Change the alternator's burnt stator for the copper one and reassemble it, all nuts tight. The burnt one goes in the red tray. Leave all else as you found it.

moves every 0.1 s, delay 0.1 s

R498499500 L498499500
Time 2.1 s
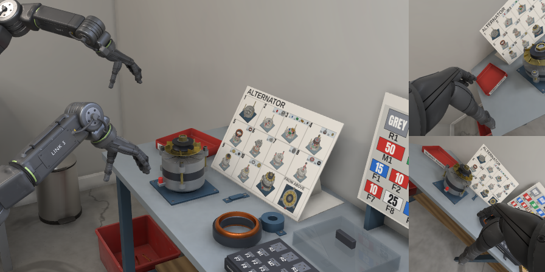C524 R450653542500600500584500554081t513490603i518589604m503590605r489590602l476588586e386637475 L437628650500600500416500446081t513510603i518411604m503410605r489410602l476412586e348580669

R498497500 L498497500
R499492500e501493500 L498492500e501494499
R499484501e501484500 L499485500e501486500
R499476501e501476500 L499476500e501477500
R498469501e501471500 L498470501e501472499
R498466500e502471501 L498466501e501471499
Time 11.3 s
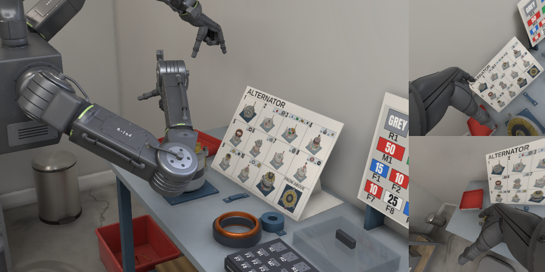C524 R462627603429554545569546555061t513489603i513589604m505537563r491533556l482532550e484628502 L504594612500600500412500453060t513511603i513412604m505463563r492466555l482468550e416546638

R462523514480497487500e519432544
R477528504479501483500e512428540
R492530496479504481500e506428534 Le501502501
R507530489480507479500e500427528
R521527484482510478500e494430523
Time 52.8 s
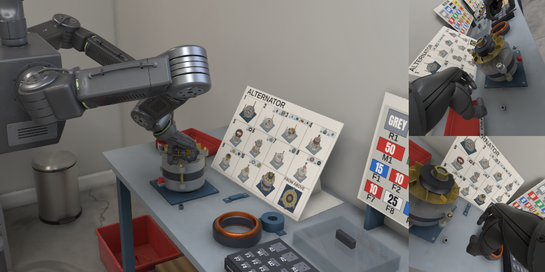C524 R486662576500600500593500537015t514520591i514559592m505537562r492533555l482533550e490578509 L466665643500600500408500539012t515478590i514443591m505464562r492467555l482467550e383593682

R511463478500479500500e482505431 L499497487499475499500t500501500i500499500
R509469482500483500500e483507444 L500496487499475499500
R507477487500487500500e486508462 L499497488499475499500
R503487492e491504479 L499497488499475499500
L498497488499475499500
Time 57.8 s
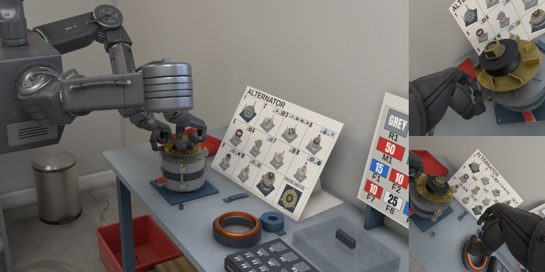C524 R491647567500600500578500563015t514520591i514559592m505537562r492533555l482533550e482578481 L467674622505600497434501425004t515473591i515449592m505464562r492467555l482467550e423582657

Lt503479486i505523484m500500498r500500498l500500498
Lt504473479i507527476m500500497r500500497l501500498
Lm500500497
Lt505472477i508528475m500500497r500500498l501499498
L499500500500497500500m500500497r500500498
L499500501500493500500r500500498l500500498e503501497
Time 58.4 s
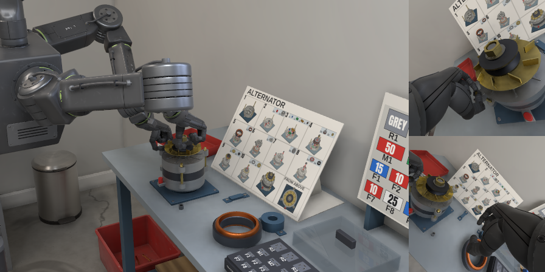C524 R491647567500600500578500563015t514520591i514559592m505537562r492533555l482533550e482578481 L467674621505600497434501425002t515471590i515450592m505464557r492467552l483466547e423582657

L499500501500489500500i508529474m500500497r500500498l500500498
L499500501500488500500
L499500501499488500500r500500498l500500498e505500494
L498500501499488500500m500499499r500499498e506497492
L498500501499488500500e508495488
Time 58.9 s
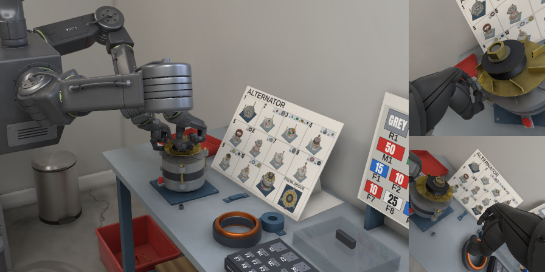C524 R491647567500600500578500563015t514520591i514559592m505537562r492533555l482533550e482578481 L467674621505600497446500416001t514471590i515450592m505464554r492467549l482466544e424583655

L498500501499488500500
L498500501499488500500e506499491
L497500501499488501500m500499499r500499499l500499499
L497500501499488501500
L497500501499487501500
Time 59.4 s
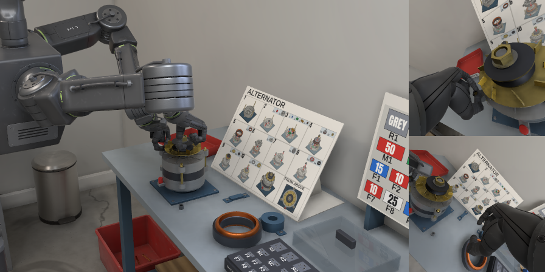C524 R491647567500600500578500563015t514520591i514559592m505537562r492533555l482533550e482578481 L468674621505600497461499408002t512470590i516450592m505462553r492465548l482466543e427582652

L497500501499487500500
L497500501499487500500r499499499
L497500500499488500500e505501493
L497500500499488500500
L497500500499488500500e506497490
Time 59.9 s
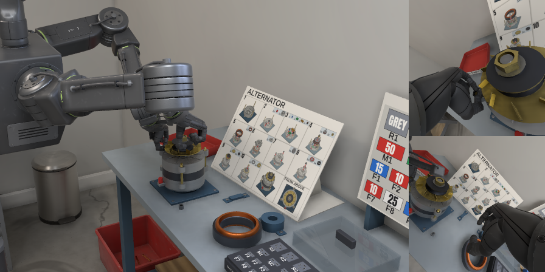C524 R491647567500600500578500563015t514520591i514559592m505537562r492533555l482533550e482578481 L468674621505600497477498403002t512470591i516450592m505462552r491464547l482465543e428583650

L497500500499487501500
L497500500499487501500e505497491
L497500500499488501500
L497500500499488500500e505496490
L498500500499488500500
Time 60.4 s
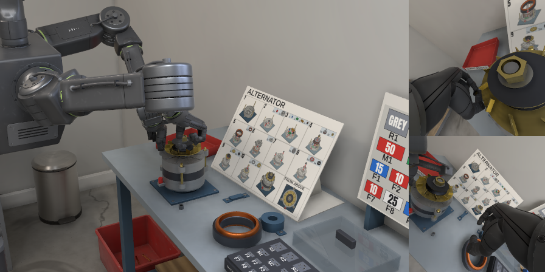C524 R491647567500600500578500563015t514520591i514559592m505537562r492533555l482533550e482578481 L467674621505600497495497400002t515471591i515450592m505462552r491464547l482465543e430582646

L498500500499488500500e504498492
L498500500499488500500
hold
Lt504477484i506524483
Lt501491495i501510495e502496495
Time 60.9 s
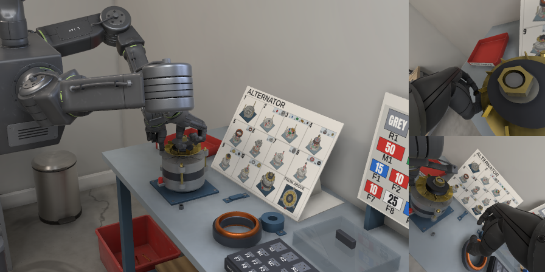C524 R491647567500600500578500563015t514520591i514559592m505537562r492533555l482533550e482578481 L467674621505600497510497401002t515471591i515450592m505462552r491464547l482465543e432581644

L499500500500503500500t500501500i500499500
L499501501501518499500t500501500e500489496
L500500501502535499500t500502500i500497500
L499500501502549498500t500502500i500497500e489490515
L499499501502552499500t500507500i500494500m500500501r500501501l500500501e482501530
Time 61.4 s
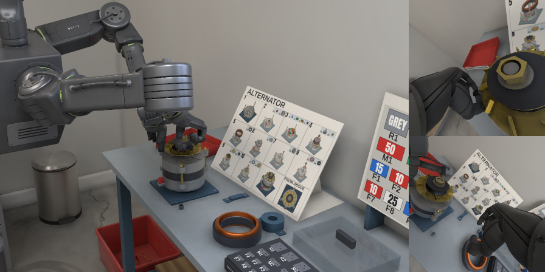C524 R491647567500600500578500563015t514520591i514559592m505537562r492533555l482533550e482578481 L468674621505600497488498401006t515473591i515447592m505462552r491464547l482465543e432578643

L498499501502539499500t499507500i499495500m500501505l501502502
Lt499504500i499497500r500500504l500501504e490507518
Lm500500505r500501504l500501503
L499500499m500500505r500501506
Ll501500504
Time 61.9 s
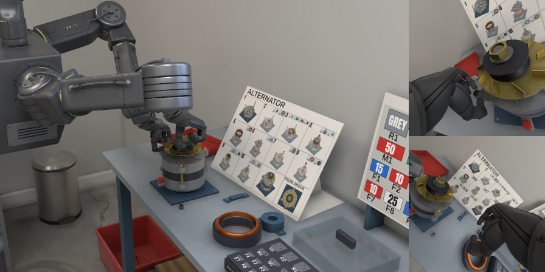C524 R491647567500600500578500563015t514520591i514559592m505537562r492533555l482533550e482578481 L467674622505600497448500414014t514479591i514442592m505463558r491466551l481467546e427579651

Lm500501503r500500503l501500503
Lr500500502l501500503
L498500501499500500500m500500501
L492499500
L482499498
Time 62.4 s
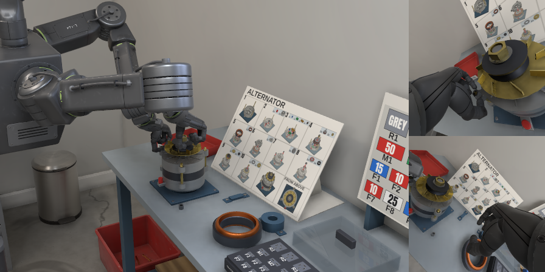C524 R491647567500600500578500563015t514520591i514559592m505537562r492533555l482533550e482578481 L467674621505600497448500414014t514479591i514442592m505464562r491466556l482467550e427579651

L482498503
L494499516
L513499517
L529500505
L526499486
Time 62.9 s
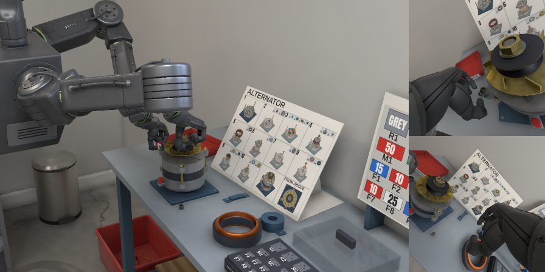C524 R491647567500600500578500563015t514520591i514559592m505537562r492533555l482533550e482578481 L466674625505600497448499414014t514479591i514442592m505463562r491466556l482467550e424579654

L511499471500501499500
L492500475t508497499
L473501492
L472499514
L486498529t499500500
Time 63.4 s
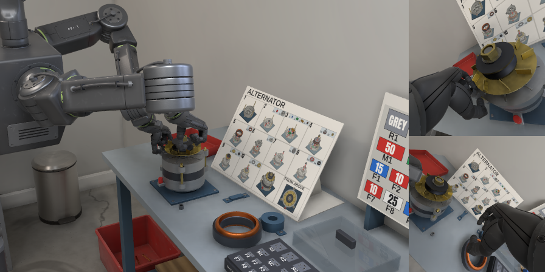C524 R491647566500600500578500563015t514520591i514559592m505537562r492533555l482533550e482578481 L467674618505600497447500415014t515478591i515440593m505463562r491466556l482467550e428581650

L504499525t499501500i500505499
L525499507i500502499e505501494
L527500486e515502481
L512500470
L493500474t508499500
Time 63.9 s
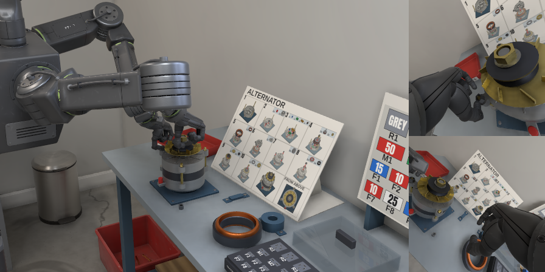C524 R490646567500600500578500563015t514520591i514559592m505537562r492533555l482533550e482578481 L469673623505600496447499415014t508480591i514443591m505463562r491466556l482467550e425580653

L473500493
L472499514
L486498530t500499500
L503499525
L524498507
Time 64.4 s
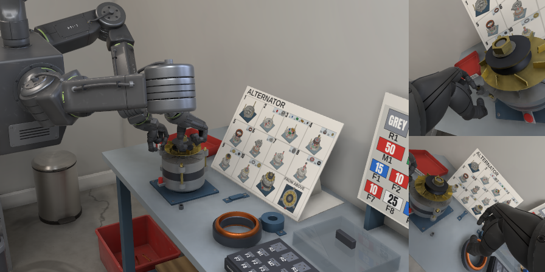C524 R491647567500600500578500563015t514520591i514559592m505537562r492533555l482533550e482578481 L464674623505600496447499415013t515479591i514442591m505463562r491466556l482467550e425580654

L526500485
L513500470
L494500475t508499500
L473500493
L470499514t501500499
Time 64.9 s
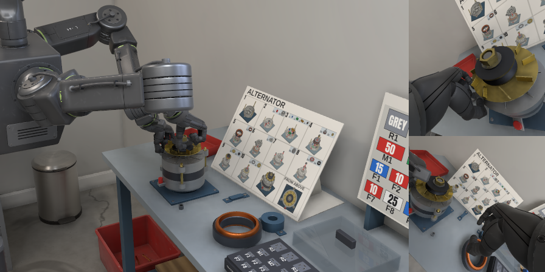C524 R491647567500600500578500563015t514520591i514559592m505537562r492533555l482533550e482578481 L469674618505600497448500415013t514478591i514443591m505463562r491466556l482467550e427582651

L485499529e484494519
L504499525t499500500
L525499507
L527499486
L512500471
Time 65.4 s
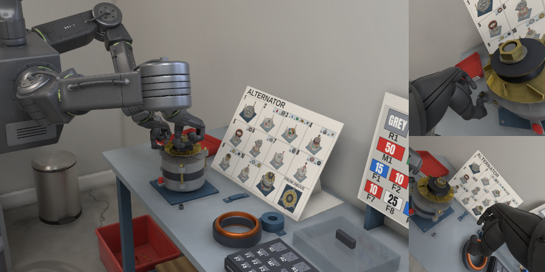C524 R490646567500600500578500563015t514520591i514559592m505537562r492533555l482533550e482578481 L468673625505600496448499415014t510480590i514443591m505463562r491466556l482467550e424581656

L493500475t506498499e511502485
L472500493
L471499514t501499500
L485499530
L503499526
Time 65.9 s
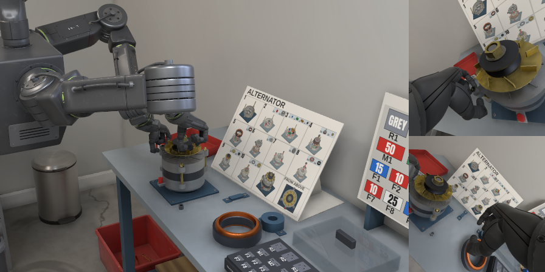C524 R492647566500600500578500562015t514520591i514559592m505537562r492533555l482533550e482578481 L465674620505600497447500415014t515478590i514440592m505463562r491466556l482467550e426581653

L525499508e505501494
L527499486
L513499470
L494499474
L474500492t504499499
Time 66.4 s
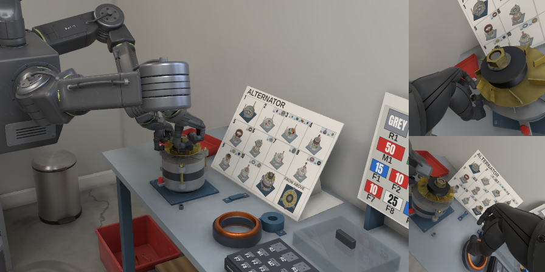C524 R490647567500600500578500563015t514520591i514559592m505537562r492533555l482533550e482578481 L470673620505600496448500415013t513479591i514443591m505463562r491466556l482467550e426581652

L471500514t501500500e488495515
L485499529e484493519
L503499526t499500500e491495510
L525499507e505501494
L527499486
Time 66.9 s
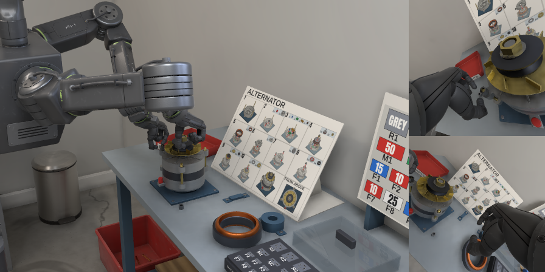C524 R490646567500600500578500563015t514520591i514559592m505537562r492533555l482533550e482578481 L465673625505600496448500415013t514478591i514443591m505463562r491466556l482467550e423580656

L513500470
L493500474t508498500
L473500493e498498502
L470499515t501500500
L485499530
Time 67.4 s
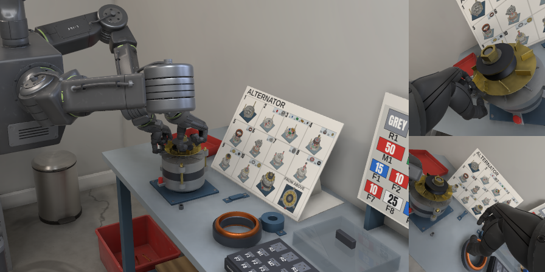C524 R492647566500600500578500562015t514520591i514559592m505537562r492533555l482533550e482578481 L467673618505600497447500415013t515478590i515441592m505463562r491466556l482467550e427581651

L503499525
L525499507
L527499485e515504481
L513500470
L500500476
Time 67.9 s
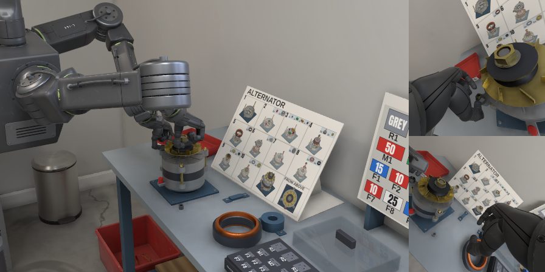C524 R490646567500600500578500563015t514520591i514559592m505537562r492533555l482533550e482578481 L469673623505600496448499415014t510480591i514443591m505463562r491466556l482467550e425581654

L489500496t503499499
L487499511t501499499
L490499514t500499500
L494499508
hold
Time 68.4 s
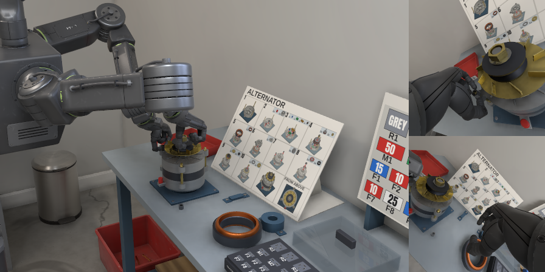C524 R490647567500600500578500563015t514520591i514559592m505537562r492533555l482533550e482578481 L467673621505600496448500415013t515478590i514443591m505463562r491466556l482467550e426581653

hold
hold
L499500500501500500500
L497500500
L488500498
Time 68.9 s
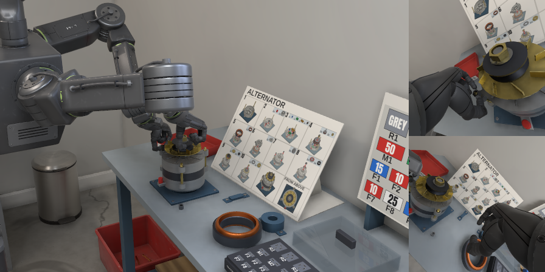C524 R491647567500600500578500563015t514520591i514559592m505537562r492533555l482533550e482578481 L467673621505600497448500415012t515478591i514443591m505463562r491466556l482467550e426581653

L481499499e498497502
L487499509
L502499518
L521499511500499501500
L530499495
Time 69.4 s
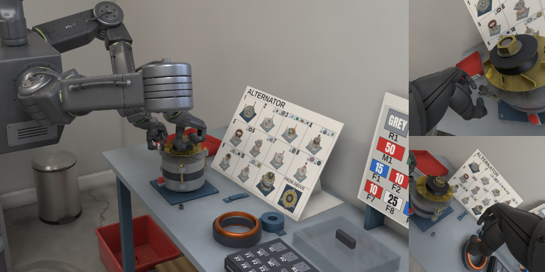C524 R491647567500600500578500563015t514520591i514559592m505537562r492533555l482533550e482578481 L465673624505600497448500415012t515478591i514443591m505463562r491466556l482467550e424580655

L520499478e516505480
L503499471500500499500e515502479
L482500484t504498499e504499494
L469499504t501500499e492496509
L477499523
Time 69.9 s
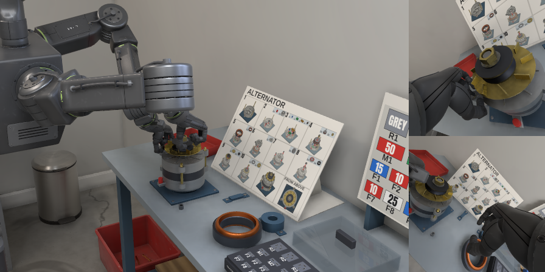C524 R491647567500600500578500563015t514520591i514559592m505537562r492533555l482533550e482578481 L468673618504600498448500415013t515478591i514443591m505463562r491466556l482467550e428581649

L493500530
L515499516
L529499496
L521500477e517506479
L504500471e515503480
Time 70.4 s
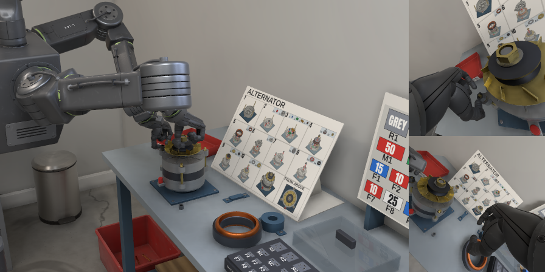C524 R490646567500600500578500563015t514520591i514559592m505537562r492533555l482533550e482578481 L469673624504600497448500415014t509480591i514443591m505463562r491466556l482467550e425580654

L483501484t504498500
L469499504t501499500
L476498523
L492499530
L515499516t499500500e498499502
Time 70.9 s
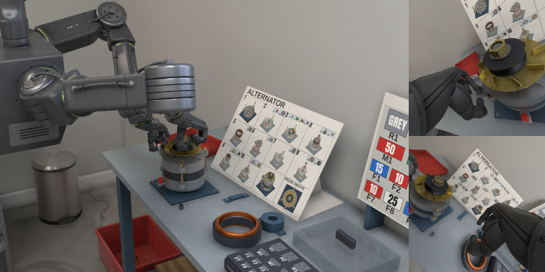C524 R491647567500600500578500562015t514520591i514559592m505537562r492533555l482533550e482578481 L464673622505600497448500415013t515478590i514441592m505463562r491466556l482467550e426580653

L530499496
L522500477
L504499471t504499500
L481501485t505498499
L468499504t502499500e492495510
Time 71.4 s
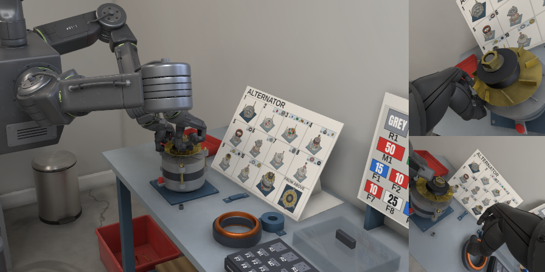C524 R491647567500600500578500563015t514520591i514559592m505537562r492533555l482533550e482578481 L470673618504600497448500415013t514479590i514443591m505463562r491466556l482467550e428580650

L476499523e486493517
L493499530t499500500e486494517
L515499516e498500502
R499499500 L530499496e510504488
L521500477e516506480
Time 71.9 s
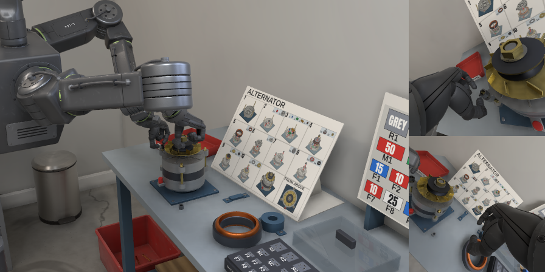C524 R490646567500600500578500563015t514520591i514559592m505537562r492533555l482533550e482578481 L467673625505600497448500415013t513479590i514443591m505463562r491466556l482467550e424579654

L504499471t504499500e514505482
L482501485t505498499e504501494
L468499504t501499500
L476499523
L493499530
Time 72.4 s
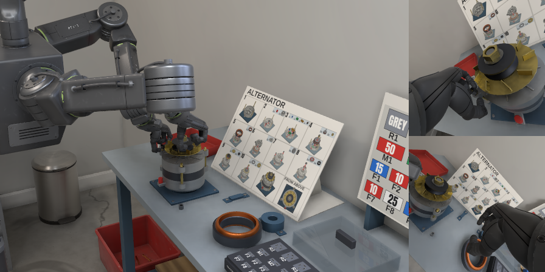C524 R492647566500600500578500562015t514520591i514559592m505537562r492533555l482533550e482578481 L466673619505600498448500415015t515478590i515439592m505463562r491466556l482467550e428579650

L516499516
L530499496i500501500e510503488
L521500477e517504478
L504499471
L482500485t505498499
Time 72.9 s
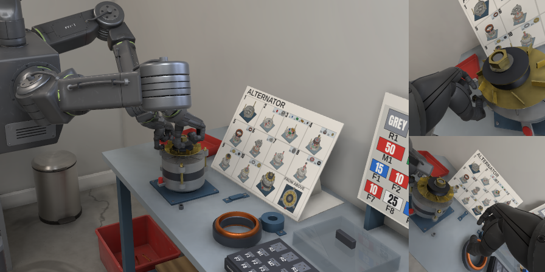C524 R490646567500600500578500563015t514520591i514559592m505537562r492533555l482533550e482578481 L470672621504600497448500415013t512479591i514443591m505463562r491466556l482467550e427579651

L468499504t501500499
L476499523
L493500530t499500500
L516499516e498499502
L529499496e511502486
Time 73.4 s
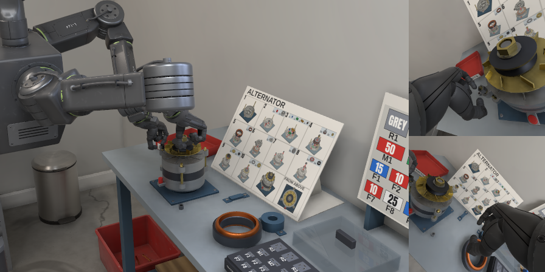C524 R490647567500600500578500563015t514520591i514559592m505537562r492533555l482533550e482578481 L465673624505600497448500415013t514479590i514443592m505463562r491466556l482467550e424579654

L521500477
L504499470t505499500
L482500485
L468499505
L476499523e485494519
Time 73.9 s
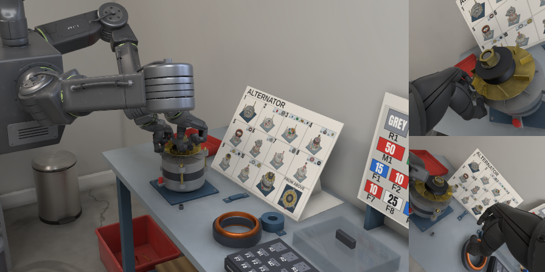C524 R491647566500600500578500563015t514520591i514559592m505537562r492533555l482533550e482578481 L468673618504600498448500415013t514478591i514443592m505463562r491466556l482467550e428580649

L493500529e487495515
L517499515e499498500
L530499496
L521500477
L505500472
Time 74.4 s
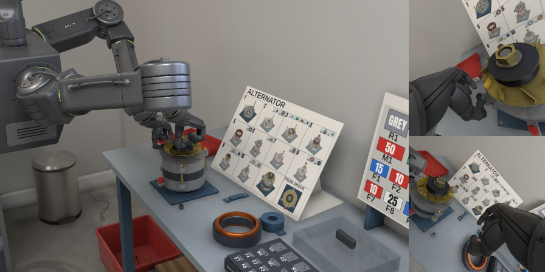C524 R490646567500600500578500563015t514520591i514559592m505537562r492533555l482533550e482578481 L469672623504600497448500415015t513481592i514443592m505463562r491466556l482467550e425578653

L491500487
L485499506
L488499514
hold
hold
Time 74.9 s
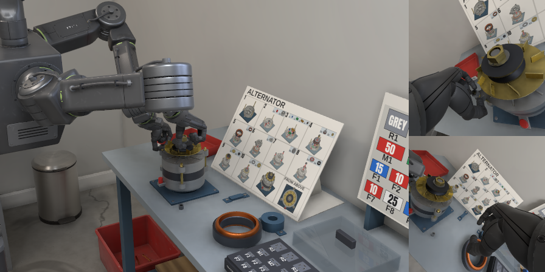C524 R491647567500600500578500563015t514520591i514559592m505537562r492533555l482533550e482578481 L467673621505600497448500415013t515478591i514443592m505463562r491466556l482467550e427579651

hold
hold
hold
L498499502
L496499502
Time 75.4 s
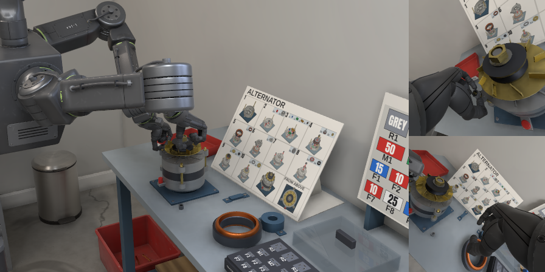C524 R491647567500600500578500563015t514520591i514559592m505537562r492533555l482533550e482578481 L468673621504600497448500415013t515478591i514443592m505463562r491466556l482467550e426579652

L487499501e499497500
L480499500
L487499509
L502499517
L521500511
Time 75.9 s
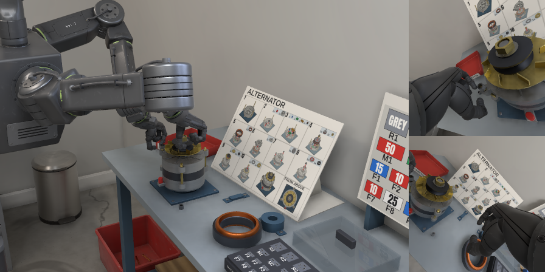C524 R491647567500600500578500563015t514520591i514559592m505537562r492533555l482533550e482578481 L463672623505600497448500415013t515478591i514443592m505463562r491466556l482467550e425578653

L530500495e510504488
L519500478e516504479
L502499473
L481500486
L468499505
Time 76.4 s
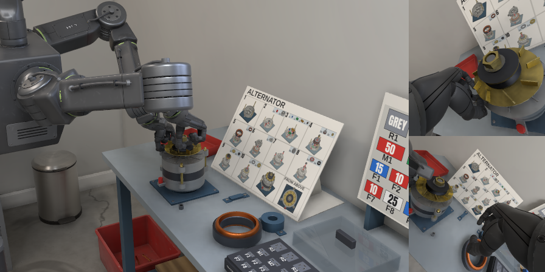C524 R491647567500600500578500563015t514520591i514559592m505537562r492533555l482533550e482578481 L470673619504600497448500414013t514479591i514443592m505463562r491466556l482467550e428579649

L477499523
L494499528e487495516
L518499514
L530499495
L521500477
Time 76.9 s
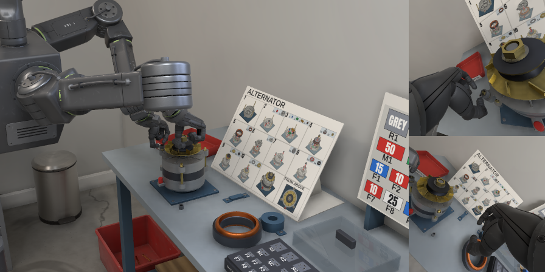C524 R490646567500600500578500563015t514520591i514559592m505537562r492533555l482533550e482578481 L467672625504600497448500415013t514479591i514443592m505463562r491466556l482467550e424577654

L505499472
L491500487e505500492
L485500506
L488499514
hold
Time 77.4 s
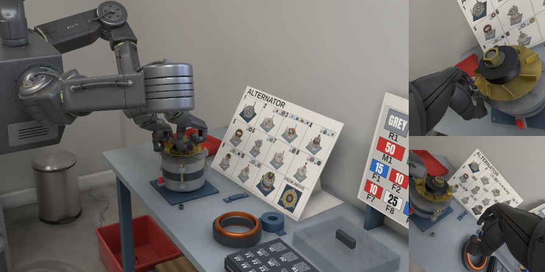C524 R491647567500600500578500563015t514520591i514559592m505537562r492533555l482533550e482578481 L468673620504600498448500414013t515478591i514443592m505463562r491466556l482467550e428578649

hold
hold
hold
hold
L498500500501508500500
